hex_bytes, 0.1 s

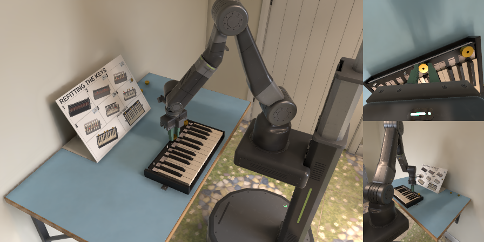R -23 945 1065, 0 100 0, 71 0 70, 22. Base. Camera 1004, 1 63 78, 100 -1 0

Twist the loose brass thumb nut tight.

800800800801801ADBFEE800800800
